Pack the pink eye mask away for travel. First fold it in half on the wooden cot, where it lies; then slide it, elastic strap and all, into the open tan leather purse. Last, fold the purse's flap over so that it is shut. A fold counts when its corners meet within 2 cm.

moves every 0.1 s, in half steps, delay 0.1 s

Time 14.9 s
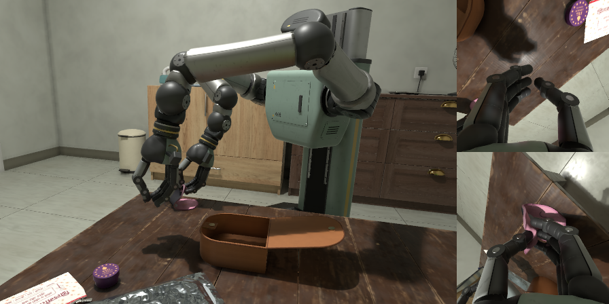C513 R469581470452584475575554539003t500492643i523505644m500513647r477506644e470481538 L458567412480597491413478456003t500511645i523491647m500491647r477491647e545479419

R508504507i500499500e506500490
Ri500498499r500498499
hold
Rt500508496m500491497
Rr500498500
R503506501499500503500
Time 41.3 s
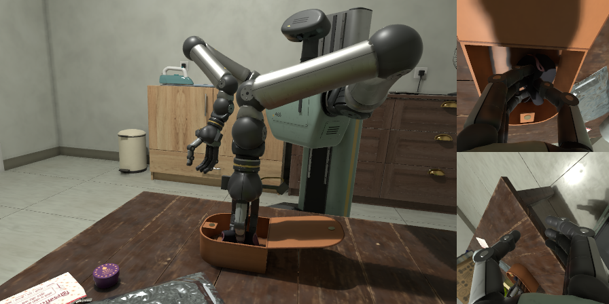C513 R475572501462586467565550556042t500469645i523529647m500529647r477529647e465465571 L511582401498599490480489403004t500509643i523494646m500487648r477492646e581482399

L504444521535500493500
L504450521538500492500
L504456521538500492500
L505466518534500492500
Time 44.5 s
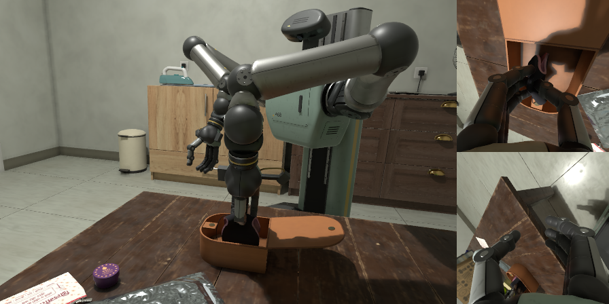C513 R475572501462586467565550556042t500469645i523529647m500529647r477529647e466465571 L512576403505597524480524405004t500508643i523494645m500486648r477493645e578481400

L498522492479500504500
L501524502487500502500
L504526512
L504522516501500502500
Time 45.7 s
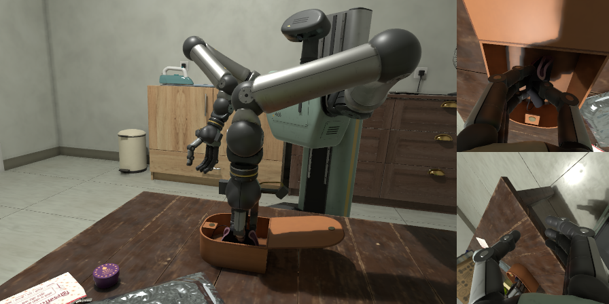C513 R475572501462586467565550556042t500469645i523529647m500529647r477529647e465465571 L512585404503599513480513403004t500508643i523495645m500486648r477493645e578485399

hold
hold
hold
hold
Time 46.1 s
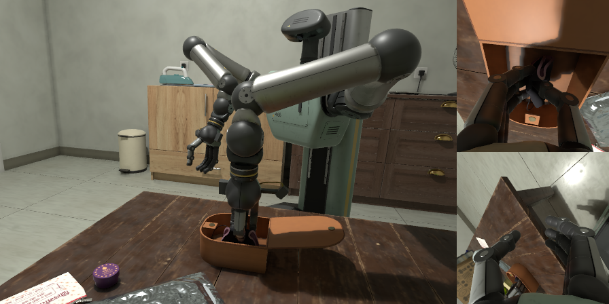C513 R475572501462586467565550556042t500469645i523529647m500529647r477529647e465465571 L512585404503599513480514403004t500508643i523495645m500486648r477493645e578485399

hold
hold
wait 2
L499498498496498502500
L499496494488498504500
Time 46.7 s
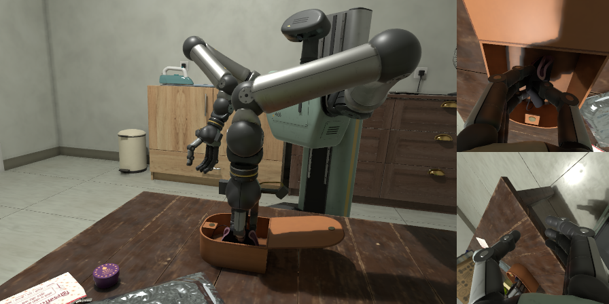C513 R475572501462586467565550556042t500469645i523529647m500529647r477529647e465465571 L512585404503599513480513403004t500508643i523495645m500486648r477493645e579485399

L499494489476500506500
L500494487467500506500
L499496485461498507500
L496500484459498508500
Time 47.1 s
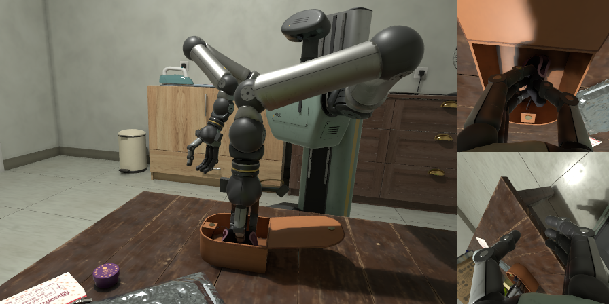C513 R475572501462586467565550556042t500469645i523529647m500529647r477529647e465465571 L511585401499600497480497402004t500508643i523495645m500486648r477493645e579483399

L498504487462500508500
L498506492468500507500
L500510496476500506500t500495498
L500516500483500502500
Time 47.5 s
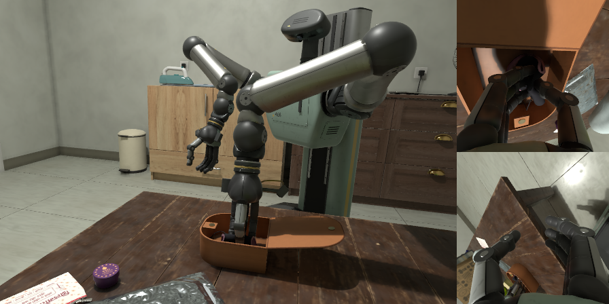C513 R475572501462586467565550556042t500469645i523529647m500529647r477529647e465465571 L510586397493594468482467407004t500509643i523495645m500487648r477493645e575481401

hold
L501502502
hold
hold
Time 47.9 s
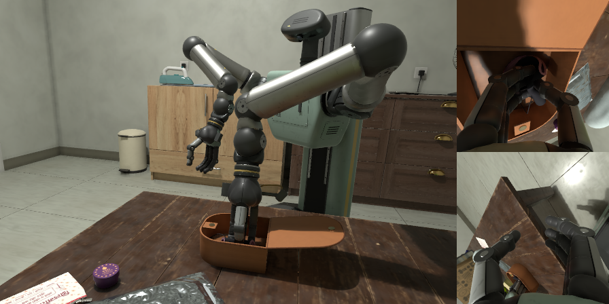C513 R475572501462586467565550556042t500469645i523529647m500529647r477529647e465465571 L510588397493592463482462409004t500509644i523495645m500487648r477493645e573482401

hold
hold
hold
L501498502498500501500
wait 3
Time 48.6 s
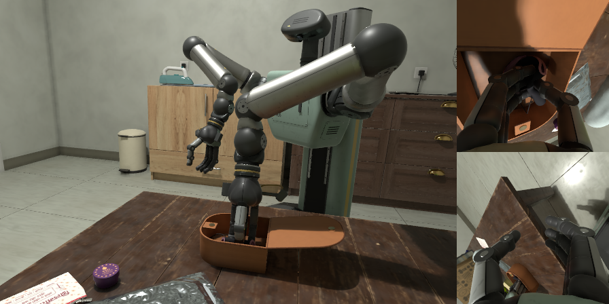C513 R475572501462586467565550556042t500469645i523529647m500529647r477529647e465465571 L510588397492592462482461410004t500509644i523495645m500487648r477493645e573482401

hold
L500500500
L500500500503502501500
L501500502t500497498i500499500m500507497r500500501
L502498504504500500500t500501500i500497501m500504498r500498501
L502496504504500498500t500506501i500491501m500499499r500493501
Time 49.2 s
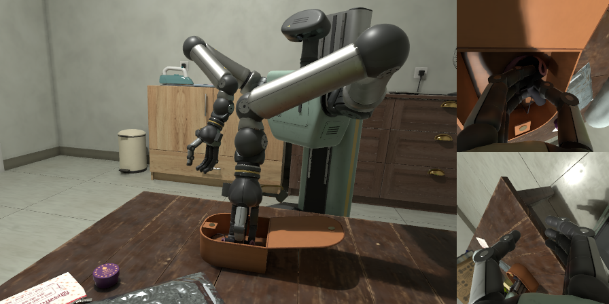C513 R475572501462586467565550556042t500469645i523529647m500529647r477529647e465465571 L510588397492593464481464409005t500510643i523494645m500487647r477493646e574482401

L502496504504500498500t500504501i500494501m500501499r500496501
L500496504504500500500t500507502i500493501m500498500r500494501
L501496506504500500500t500505501i500497501m500499500r500497501
L503496505504500500500t500508501i500495500m500496500r500495500
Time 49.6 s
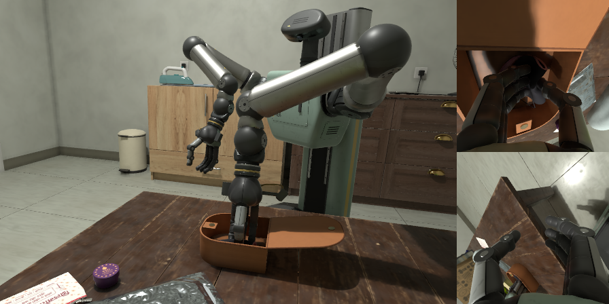C513 R475572501462586467565550556042t500469645i523529647m500529647r477529647e465465571 L510587398493594467481466408011t500515645i523487646m500487647r477487647e575482400

L503496505504500498500t500504500i500499500m500499500r500499500
L501496506504500498500t500506500i500496500m500496500r500496500
L501496506504500500500t500500499i500498500m500498500r500498500
L502498504504500500500t500502499i500495500m500495500r500495500
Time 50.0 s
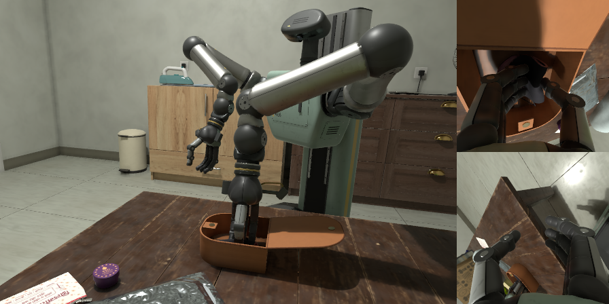C513 R475572501462586467565550556042t500469645i523529647m500529647r477529647e465465571 L511587399494595470481469407020t500522645i523483646m500483647r477484647e575482400

L501498502504500500500t500499500i500498500m500498500r500498500
L499498503504500498500t500503500i500495500m500495500r500495500
Lt500506500i500493500m500493500r500493500
L501498502
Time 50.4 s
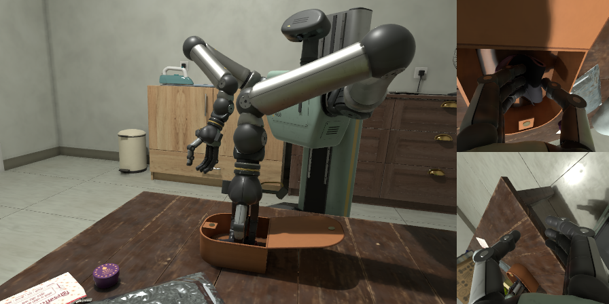C513 R475572501462586467565550556042t500469645i523529647m500529647r477529647e465465571 L511587399494596473481472406026t500523645i523479646m500479647r477479647e576482400

hold
hold
hold
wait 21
R514496488498496501500t500499500i500501500m500501500r500501500 L502478504
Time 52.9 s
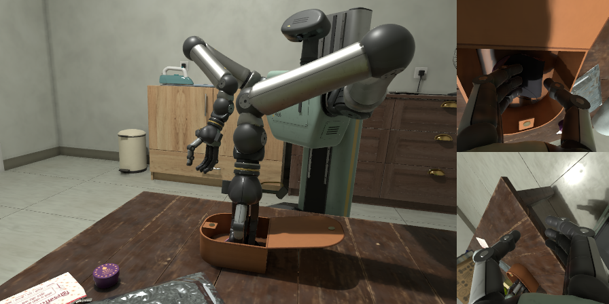C513 R475572501462586467565550556042t500469645i523529647m500529647r477529647e465465571 L511587399494596473481472406036t500528645i523474646m500474647r477474647e576482400

R529492474496492502500t500498500i500502500m500502500r500502500 L503458505
R546488458493488504500t500497500i500502500m500503500r500502500 L503436505
R560486442489482505500t500498500m500501500 L502418504
R571484432487480505500t500496500i500503500m500503500r500503500e525490426 L503400496e522454511
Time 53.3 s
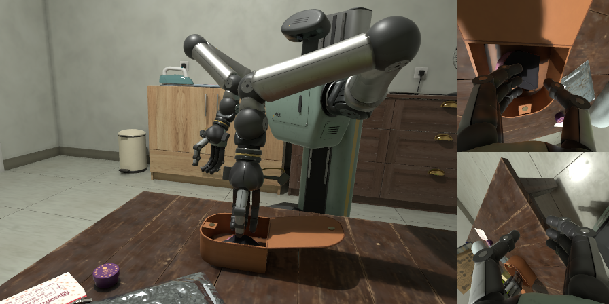C513 R482570494463584461560554559046t500468645i523531647m500531647r477531647e467465565 L511576400494596473481472406036t500528645i523474646m500474647r477474647e578479401

R577482427487478505500t500498500i500502500m500501500r500502500e532488423 L504392487e527442518
R578480424486478507500t500495500i500505500m500505500r500505500e536494425 L512396462e537450515
R576482425485478506500t500499500i500502500m500502500r500502500e534502431 L524414436502500499500e543458514
R576482425487478505500t500496500i500504500m500505500r500504500e533502438 L530436415504500498500e544472507
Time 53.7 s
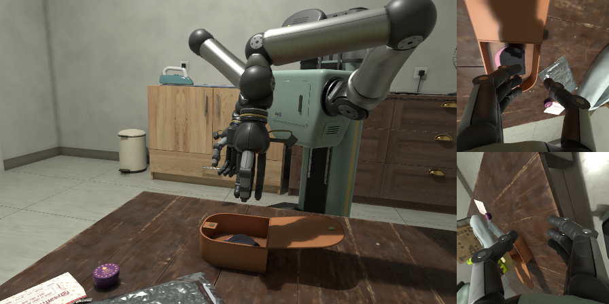C513 R500566475467577446546563562053t500464645i523534647m500534647r477534647e477462544 L514553392494596474481473406036t500528645i523474646m500474647r477474647e589466404

R577482427487478505500t500498500i500501500m500502500r500501500e536504439 L536448403504500498500e538490501
R578482424485476506500t500495500i500504500m500504500r500504500 L539456397504500498500e529502496
R576480425486476507500t500498500i500501500m500501500r500501500 L537458398504500500500e519502497
R575480428488478506500t500496500i500505500m500504500r500505500 L536460403e507498501
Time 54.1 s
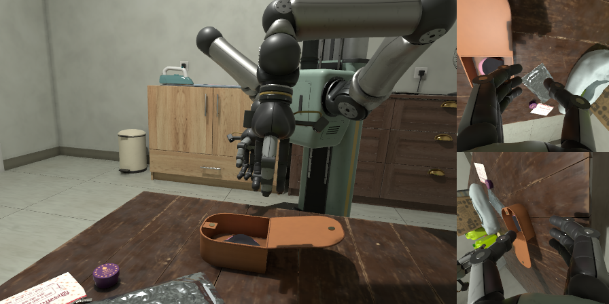C513 R515562460473571435534570562058t500461645i523537647m500537647r477537647e483463533 L521544372495597477480477405036t500528645i523474646m500474647r477474647e595465404

R577482427487478505500t500499500i500502500m500501500r500502500 L533462411502498499500
R575482428485478506500t500495500i500505500m500505500r500505500 L524470434
R574482426485478506500t500498500i500501500m500501500r500501500 L516480456500500500500
R574480426485478506500t500495500i500504500m500504500r500504500e531516464 L510488479
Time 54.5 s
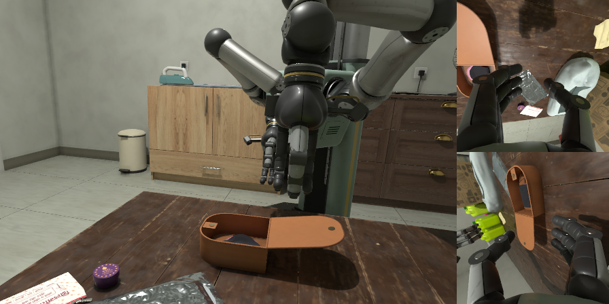C513 R534558440483562423518578559065t500458645i523541647m500541647r477541647e493467520 L528537354495598480481479404036t500528645i523474646m500474647r477474647e595464404

R574480426485478506500t500498500i500501500m500501500r500501500e530516467
R575482428485476506500t500495500i500504500m500505500r500504500e517534467
R569484433487478505500t500493500i500507500m500507500r500507500e493562470
R542490458490486503500t500493500i500507500m500507500r500507500e472578481
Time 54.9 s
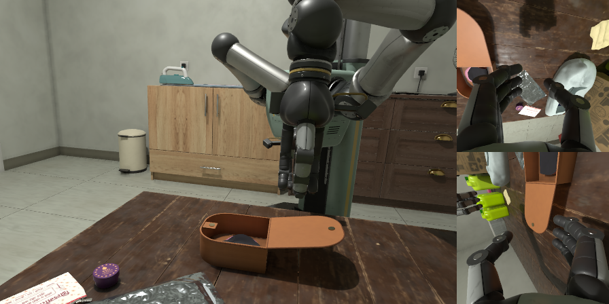C513 R551554424494553416505585553074t500454645i523545647m500545647r477545647e497474513 L528536353495598479481479404036t500528645i523474646m500474647r477474647e595464404

R512494487e458578497
Re458580501
R497498504500500500500e465580502
Re473582500
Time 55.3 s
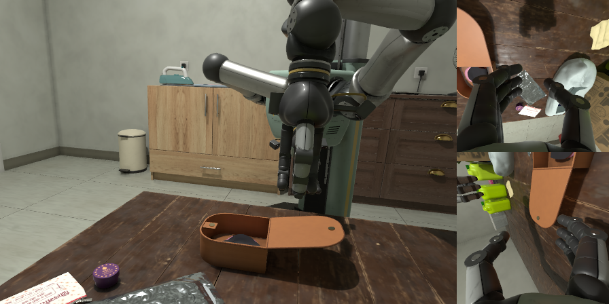C513 R552554422496552415504585552082t500449645i523549647m500549647r477549647e489491512 L528536353495598479481479404036t500528645i523474646m500474647r477474647e595464404

Re478586500
Re484584504
R498498501e490582507
Re495586507 L501498502
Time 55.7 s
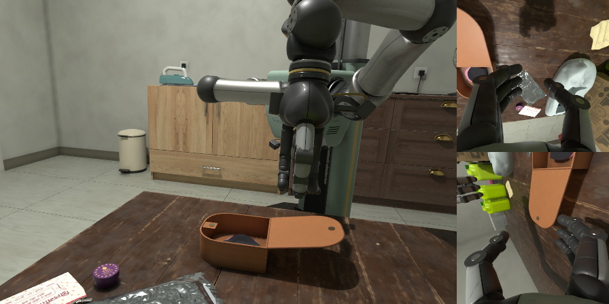C513 R552554422496552415504585552082t500449645i523549647m500549647r477549647e485510513 L528536353495598479481479404036t500528645i523474646m500474647r477474647e595464404

Re504584507
Re511582508
R499498503e514580511
Re517576511
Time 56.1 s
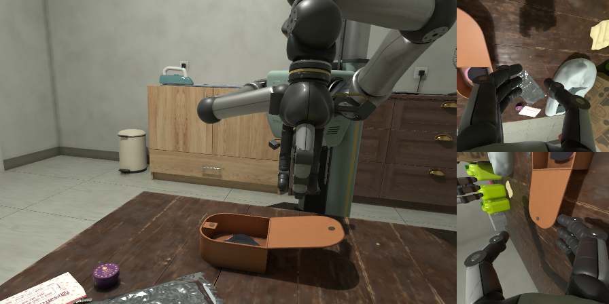C513 R552554422496552415503585552082t500449645i523549647m500549647r477549647e487528515 L528536353495598479481479404036t500528645i523474646m500474647r477474647e595464404

Re522574511
R501498502500502500500e527574509
Re534572510
R501498502e531568513
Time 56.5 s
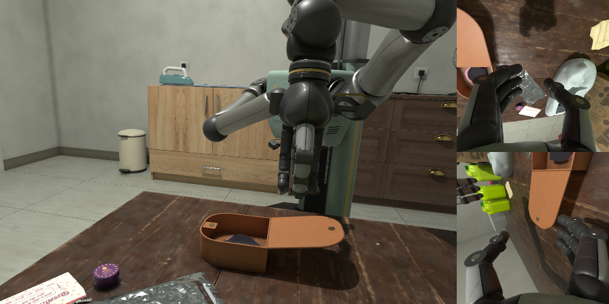C513 R552554422496552415504585552082t500449645i523549647m500549647r477549647e493544517 L528536353495598479481479404036t500528645i523474646m500474647r477474647e595464404

R499498503e533564517
R499498503e533560517
R503502501496500500500t500499500i500502500m500502500r500502500e513536520
R513518498489498501500e445470519
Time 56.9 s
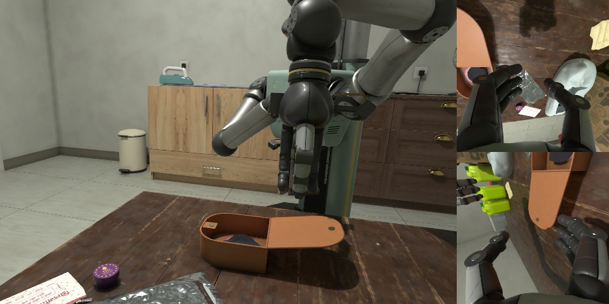C513 R552555422496551414504586551083t500449645i523549647m500549647r477549647e500556521 L528537353495598479481479404036t500528645i523474646m500474647r477474647e595464404

R518532495483496502500i500501500m500501500r500501500e401404513
R515538494481496503500t500499500e407372498
R512542492480496501500e445360481
R508554480480496501500e481360463
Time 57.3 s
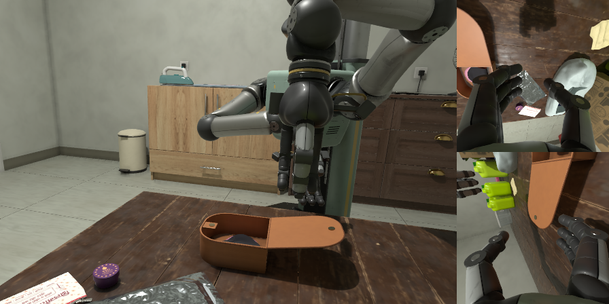C513 R556563420497540409502591540084t500448645i523550647m500550647r477550647e483533520 L528536353495598479481479404036t500528645i523474646m500474647r477474647e595464404

R500558469480498501500e517388453
R494538454487498500500
R495512442
R498500447e520520487
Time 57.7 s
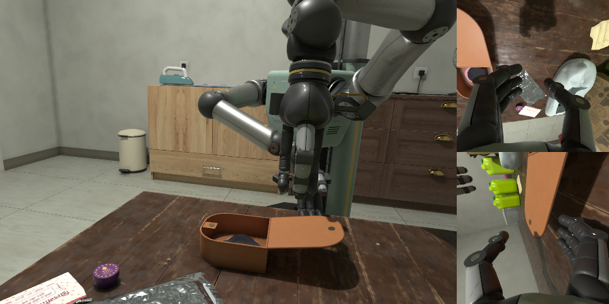C513 R555571411498532405501595532084t500448645i523550647m500550647r477550647e487519513 L528537353495598479481479404036t500528645i523474646m500474647r477474647e595464404

R500498460500500500500e516522492
R498498479e511514495
Re504504498
hold
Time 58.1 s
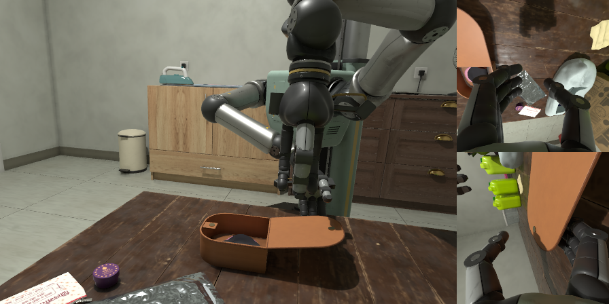C513 R555571403498532405501595532084t500448645i523550647m500550647r477550647e490522511 L528536353495598479481479404036t500528645i523474646m500474647r477474647e595464404

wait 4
L499496503
R500496504
hold
R501498502
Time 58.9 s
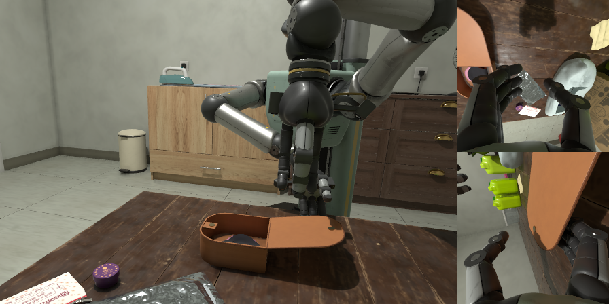C513 R555571404498532405501595532084t500448645i523550647m500550647r477550647e490522511 L528536353495598479481479404036t500528645i523474646m500474647r477474647e595464404

hold
L498502510t500498500i500501500m500501500r500501500
L492510524497500499500t500495499i500502500m500503500r500503500
L482520543496500500500t500497500i500503500
L474532563494500501500i500501500m500501500r500501500
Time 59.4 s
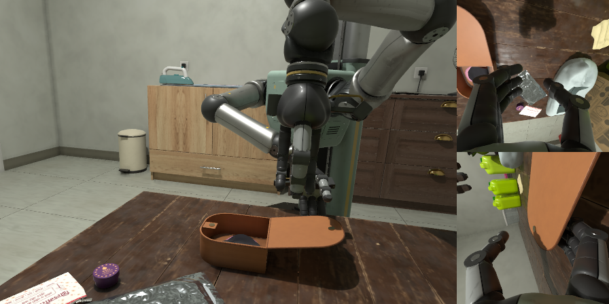C513 R555571404498532405501595532084t500448645i523550647m500550647r477550647e490522511 L527538355495598479481478404034t500526645i523475646m500475647r477475647e596464404

L469540579494500501500t500495499i500503499m500503499r500503499
L467544584494500501500t500498500i500502500m500503500r500503500e484502499
L465546585494500501500t500496500i500504500m500505500r500505500
L464546588492500502500t500496501
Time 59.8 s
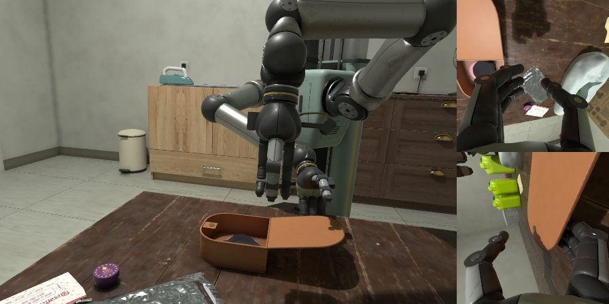C513 R555571404498532405501595532084t500448645i523550647m500550647r477550647e490522511 L520546371495596474481473406027t500523644i523477646m500478646r477478646e595466403

L465546585492500502500i500504500m500505500r500505500
L466548583494500501500t500496500i500504500m500505500r500505500
L472554568494500501500t500495500i500504500m500505500r500505500e446506509
L482564548492500502500t500495500i500504500m500504500r500504500e451514505
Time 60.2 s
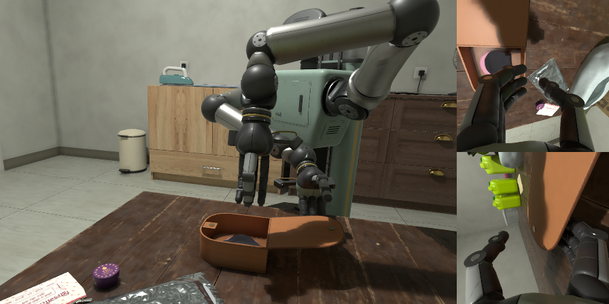C513 R555571404498532405501595532084t500448645i523550647m500550647r477550647e490522511 L512557389494595468481467407018t500519645i523482646m500483646r477484646e585466404

L491570527490500503500t500495500i500504500m500504500r500504500e459524499
L497568511492502502500i500504500m500503500e468532494
L501562502495502503500t500497500i500504500m500503500r500502500e477530494
L500552500496500502500t500498499i500501500m500501500e482532491
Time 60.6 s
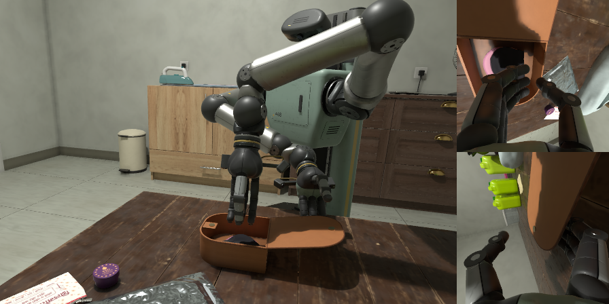C513 R555571404498532405501595532084t500448645i523550647m500550647r477550647e490522511 L510572396493592462481461410008t500514645i523486646m500488647r477488647e576471405

L500540500t500495498i500501499m500502499r500503499e488540486
L500534500t500499500i500502500m500501500r500501500e494542485
L502524499t500498500i500501500m500501500e496524493
L502510499t500496498i500502499m500502499r500502499
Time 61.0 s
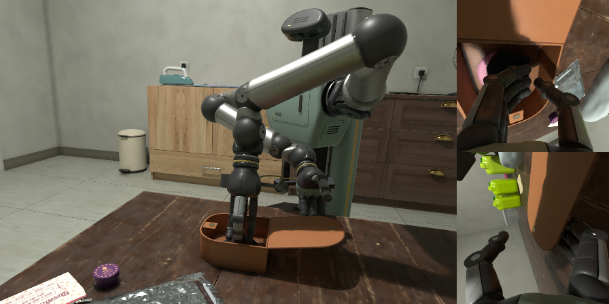C513 R555571404498532405501595532084t500448645i523550647m500550647r477550647e490522511 L509583395493591460482460410003t500510644i523488646m500490646r477490646e573478402

Lt500501500i500501500m500499500r500499500
Lt500502501m500499501
Li500500501m500499501r500499501
L499500503
L497506504501500502500
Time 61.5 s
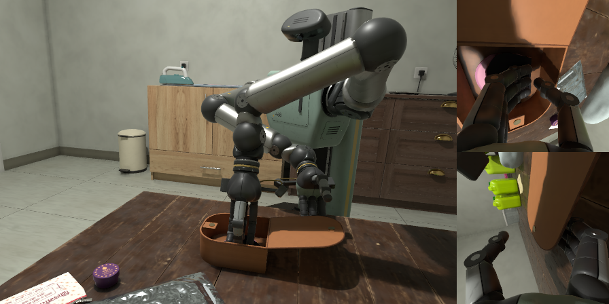C513 R555571404498532405501595532084t500448645i523550647m500550647r477550647e490522511 L510584395492591460482460410003t500511644i523490646m500490647r477490646e573479402

L497510504503500501500
L500510504506500499500
L501508506508500498500
L503504505508500498500
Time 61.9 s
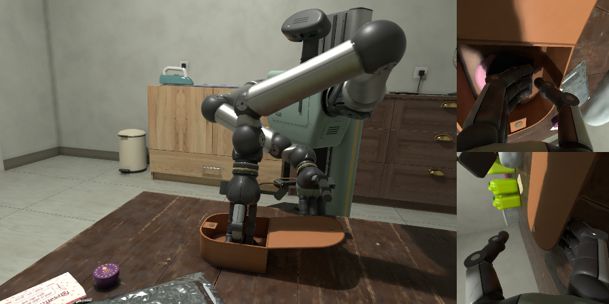C513 R555571404498532405501595532084t500448645i523550647m500550647r477550647e490522511 L509586396492592463482462409004t500511645i523490646m500490647r477490647e573481402

L501502506508500498500
L502502508511500499500
L502502508513500498500
L502502508513500498500
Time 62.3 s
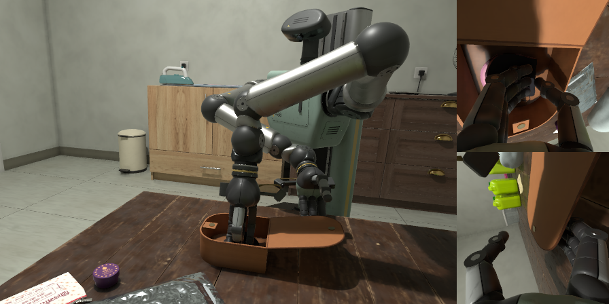C513 R555571404498532405501595532084t500448645i523550647m500550647r477550647e490522511 L509588397494595469481469407004t500511645i523490646m500490647r477490647e574482401

L502502508510500497500
L502502508510500497500
L502502508513502498500
L502500508511500499500
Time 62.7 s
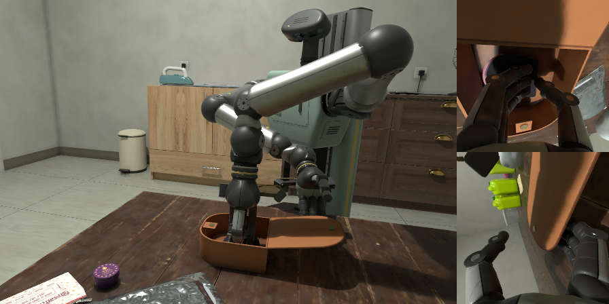C513 R555571404498532405501595532084t500448645i523550647m500550647r477550647e490522511 L510589399495597478481477405003t500511645i523490646m500490647r477490647e575483400

L501500506508500498500m500499500
L501500506505500497500r500499500
Li500499501
hold
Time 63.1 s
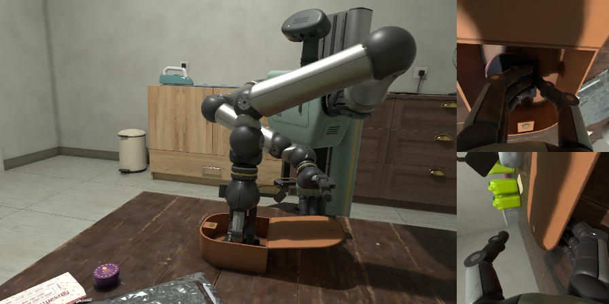C513 R555571404498532405501595532084t500448645i523550647m500550647r477550647e490522511 L510589400497599484480484403003t500511645i523491646m500491646r477491646e576483400

L501498502i500498501m500498501
Lr500498501
hold
Lm500498501
hold
hold
hold
Li500498500r500498500
hold
hold
Li500498501m500498500
Lr500499501
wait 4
L501502502i500499501
L501508502m500499501
L501510502
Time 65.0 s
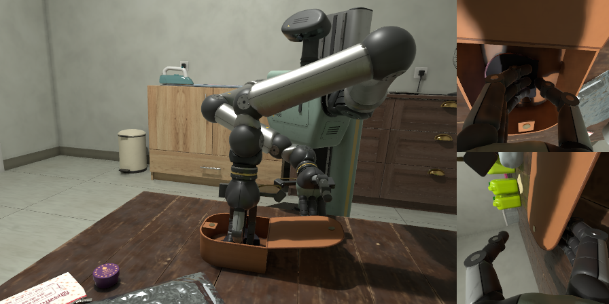C513 R555571404498532405501595532084t500448645i523550647m500550647r477550647e490522511 L510589400497599484480484403004t500511645i523489647m500489646r477489647e576483400

L501512502
L500514500
L500514500r500498501
L502516499
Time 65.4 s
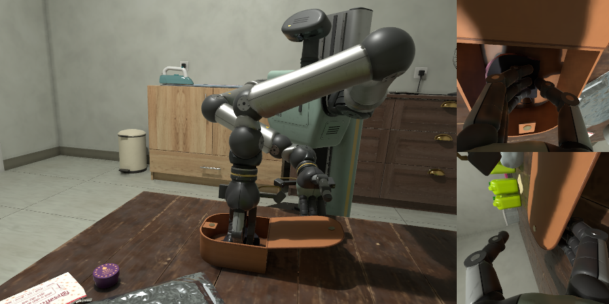C513 R555571404498532405501595532084t500448645i523550647m500550647r477550647e490522511 L510590400497599484480484403002t500512645i523492646m500491646r477491646e576484400

L502516499i500496502
L502516499500500500500m500496502r500497502
Li500495502r500496502
Lt500501500m500495503
Li500494503
L502518499m500494503r500495503
Li500493503r500494503
L502516499500500500500
Lt500499500i500493504m500493504
Li500492504r500493503
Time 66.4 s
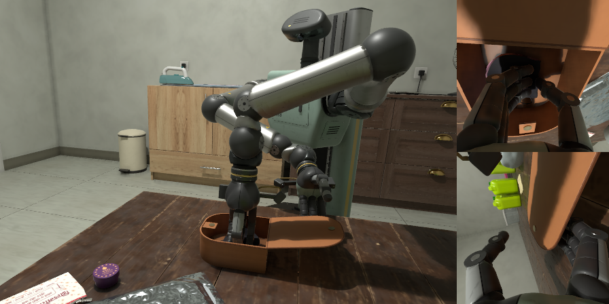C513 R555571404498532405501595532084t500448645i523550647m500550647r477550647e490522511 L510590400497599485480485403003t500512645i523491646m500491646r477491646e576484399

hold
L502518499m500492503r500493503
Li500492504r500493503
hold
Li500491503m500492503r500493503
L500498500
L501492502m500492503r500492503
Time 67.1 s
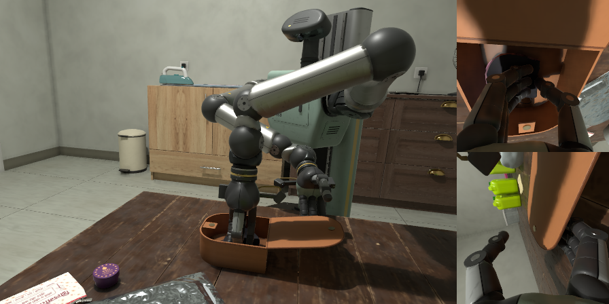C513 R555571404498532405501595532084t500448645i523550647m500550647r477550647e490522511 L510589400497599485480485403005t500512645i523489647m500489647r477489648e576484400

L503484501
L504458503r500497500
L503432501t500502500i500499500m500499500
L501410502i500503498m500503498r500503498
